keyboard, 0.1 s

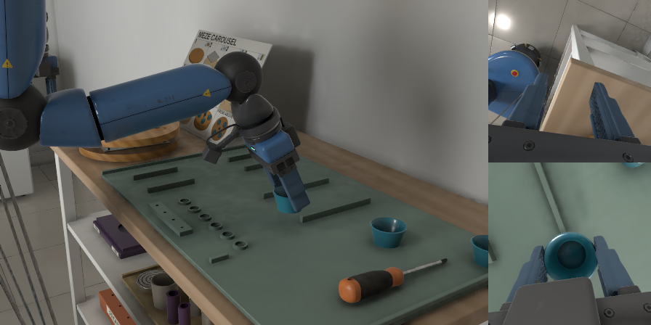R 79 360 853, 40 91 15, 36 0 -93, 56. L -535 346 1432, 0 100 0, 74 1 67, 50. Base. Camera 429, 0 34 94, 100 0 0

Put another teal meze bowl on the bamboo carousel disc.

R> a18 r3 w21 q5 x9
